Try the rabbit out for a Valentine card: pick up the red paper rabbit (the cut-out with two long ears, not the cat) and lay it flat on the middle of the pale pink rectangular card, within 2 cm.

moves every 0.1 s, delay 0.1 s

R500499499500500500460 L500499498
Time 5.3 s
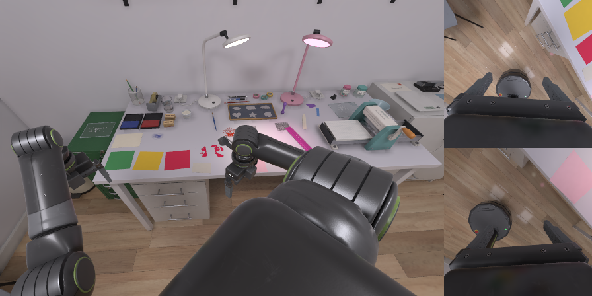C548 R514645339500600500567500574110e581610320 L397630322500600500567500574110e426600260

R498500506500499500460
R495503518500497500460
R492505530500496500500
R489507539501494500460
R488508544501493500460
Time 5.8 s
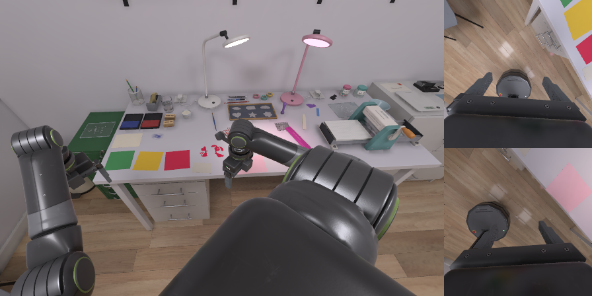C548 R511647349500600499563500578081e578609324 L397629322500600500567500574110e426600260

R488509544501494500460
R488510544501494500500
R488510544500493500500 L501499498
R488511544501493500500
R487513543501493501500
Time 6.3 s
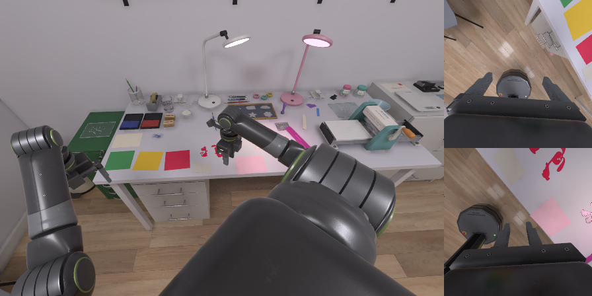C548 R504653375500600499553501585034e565611332 L397629322500600500567500574110e426601260

R488514543501493500500
R488515543501494500500
R489518541501494500500
R489522540501493500500
R491522534501494500500
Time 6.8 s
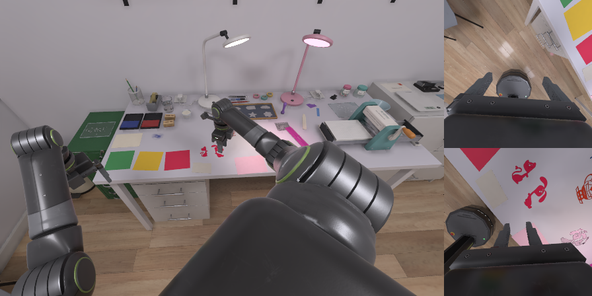C548 R498663398500600499542501591034e546611340 L397629322500600500567500575110e427601260

R493520524502495500500
R496514513502497500500
R498505504
hold
hold
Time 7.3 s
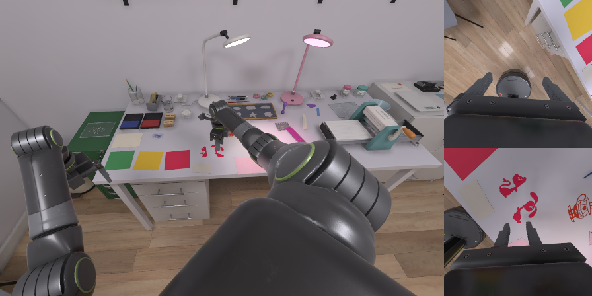C548 R496671408500600500536500593034e533608345 L398629322500600500567500575110e427601260

hold
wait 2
R500497498
hold
R501498498
hold
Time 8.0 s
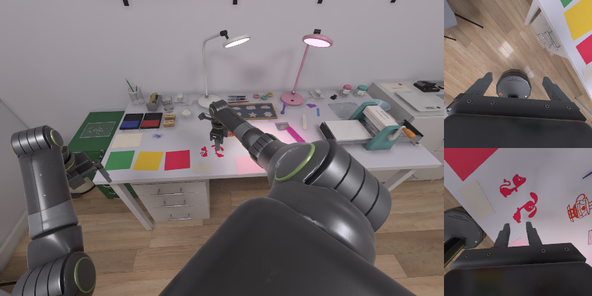C548 R495670408500600500536500593034e533608345 L398629322500600500567500575110e427601260

hold
R499508498
R499518497
R499524496
R499526496
R499523497
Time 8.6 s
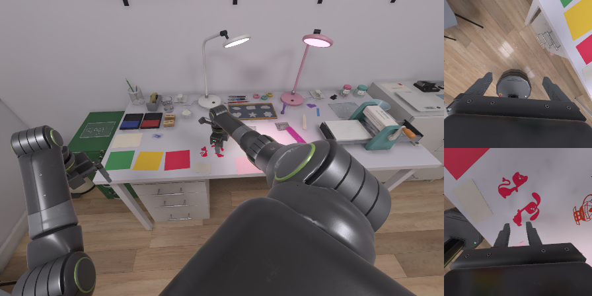C548 R495677408500600500536500593034e531609344 L397629322500600500567500575110e427601260

R500518498
R500511498
R500506498500500500500
R501502498
hold
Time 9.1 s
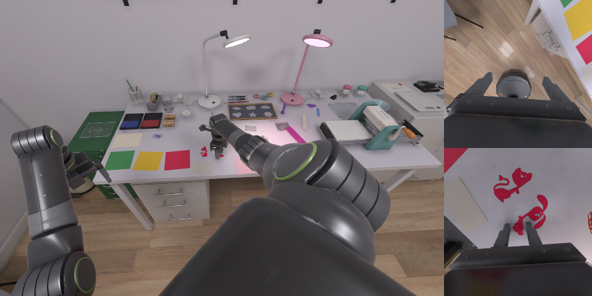C548 R495687408500600500536500593034e525609344 L398629322500600500567500575110e427601260

hold
hold
R501501498500500500497
R501500498
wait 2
R501499498500500500496
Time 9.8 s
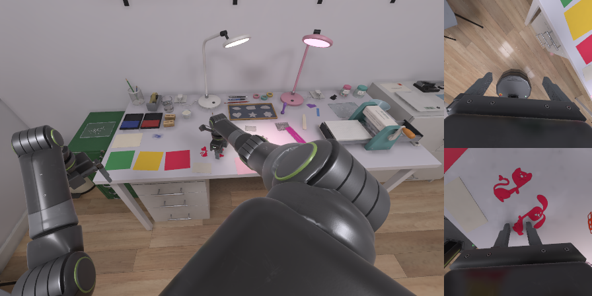C548 R495687408500600500536500593034e525609344 L398629322500600500567500574110e427600260

hold
R500499497500500500497
hold
R500499497500500500497
hold
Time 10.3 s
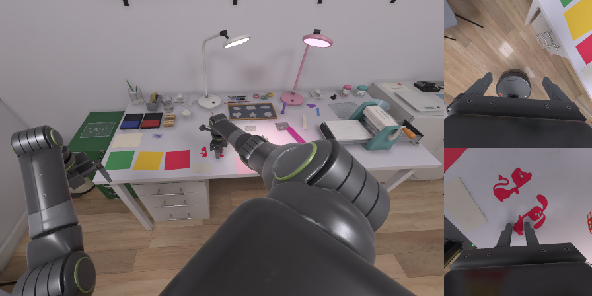C548 R495687408500600500536500593027e525609344 L398629322500600500567500574110e427601260

R501498498
hold
R501496498
R501493498
R501488497
R502482497
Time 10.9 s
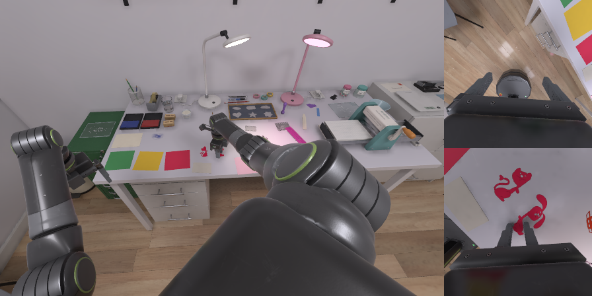C548 R495685407500600500536500593025e526610344 L398629322500600500567500575110e427601260

R505478496
R508478494
R506486494
hold
hold
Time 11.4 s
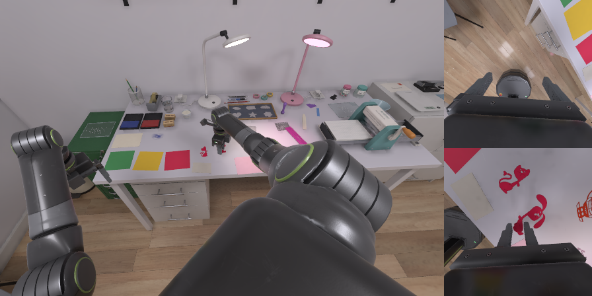C548 R497676406500600500536500593025e534611343 L398629322500600500567500574110e427601260

hold
R510495492
R522491485
R532491479
R537492476
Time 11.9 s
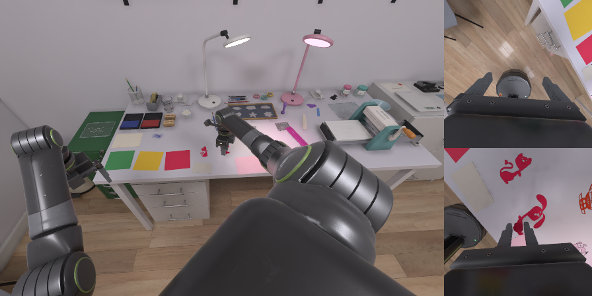C548 R504674402500600500536500593024e541612340 L398629322500600500567500575110e427601260

R539494474
R540496473
R540501473
R539506474
R533513478
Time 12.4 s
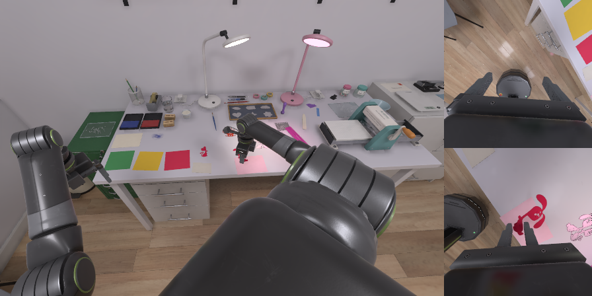C548 R523673389500600500536500593024e568610332 L397629322500600500567500575110e426601260

R526520483
R515523489
R506521495
R501514498
R500508498
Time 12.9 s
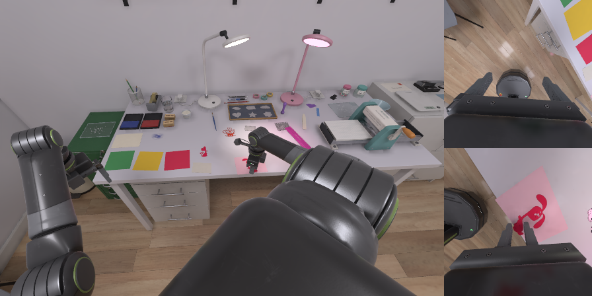C548 R534684382500600500536500593024e576610324 L397629322500600500567500574110e426600260

hold
hold
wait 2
R500499499500500500513
hold
hold
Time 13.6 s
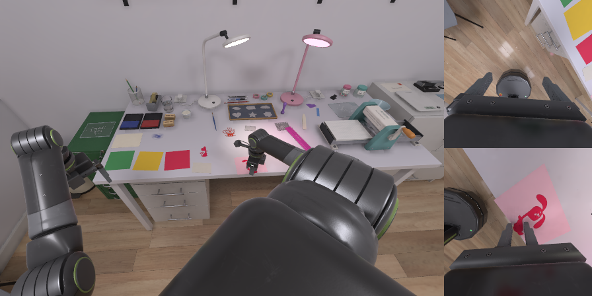C548 R534686382500600500536500593024e575611324 L397629322500600500567500574110e426600260

hold
hold
hold
R500497499
R500490499
R500481498500500500540
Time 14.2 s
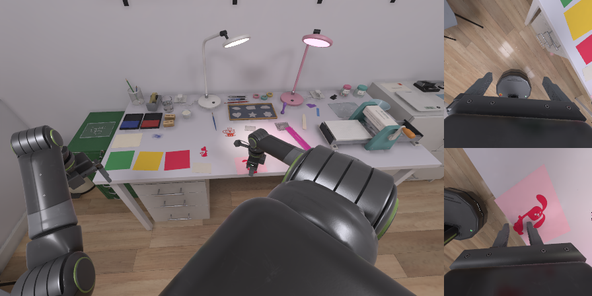C548 R534685382500600500536500593037e575611324 L397629322500600500567500574110e426600260

R500472497500500500540
R500466496500500500540
R500463494500500500540
R499462492500500500540
R498464490500500500540
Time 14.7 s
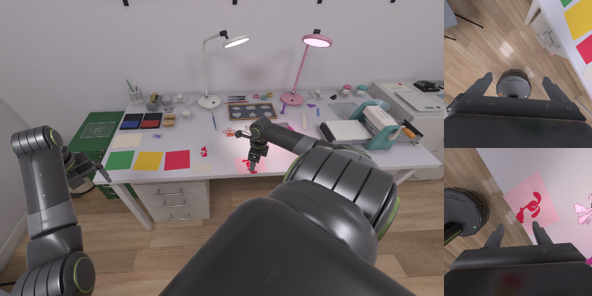C548 R534671380500600500536500593061e583602327 L397629322500600500567500574110e426600260

R499469488500500500534
R499482492
R500494497
hold
hold
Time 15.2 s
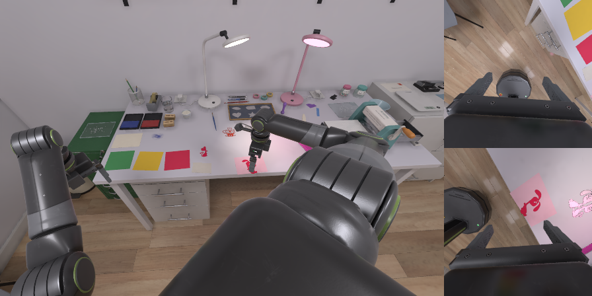C548 R533658377500600500536500593110e589592330 L397629322500600500567500574110e426600260

hold
hold
hold
hold
hold
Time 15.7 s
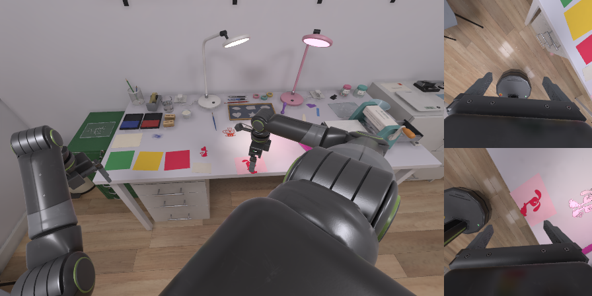C548 R533658377500600500536500593110e589592330 L397629322500600500567500575110e426600260

hold
hold
hold
hold
hold
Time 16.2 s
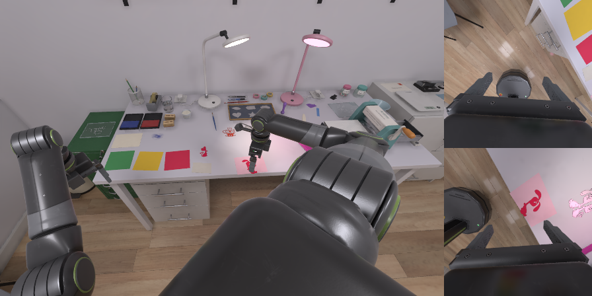C548 R534659377500600500536500593110e589592330 L397629322500600500567500575110e426600260

done
